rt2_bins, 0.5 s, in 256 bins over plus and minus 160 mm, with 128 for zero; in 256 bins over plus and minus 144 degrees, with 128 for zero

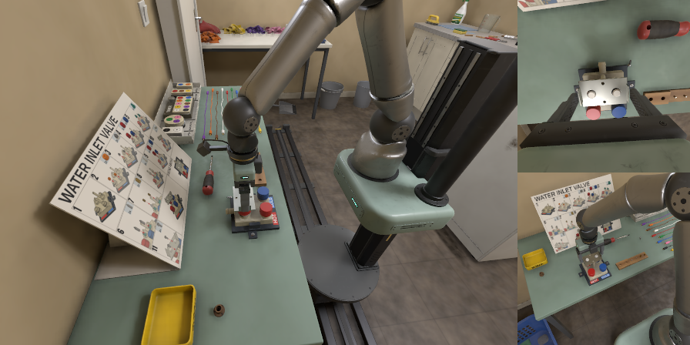R 486 121 917, 0 0 -100, -1 -100 0, 94. Base. Camera 515 555 1379, -11 -73 -67, -99 13 3

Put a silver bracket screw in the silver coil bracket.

0 129 128 136 128 128 128 36 128 128 128
